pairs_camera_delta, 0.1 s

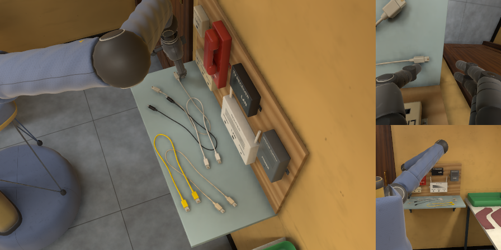R -40 -234 1572, 11 33 94, -35 -87 34, 79, tips 0 -52 177, 15 50 178, -15 50 178. Base. Camera 1238, 0 -53 -85

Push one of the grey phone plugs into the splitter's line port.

position x=-6 y=+2 z=-2 grip=+1 thumb thumb_x=+0 thumb_y=-1 thumb_z=+0 index index_x=+0 index_y=+0 index_z=+0 middle middle_x=+0 middle_y=+0 middle_z=+0 | base forward=+0 left=+0 turn_left=+0.0
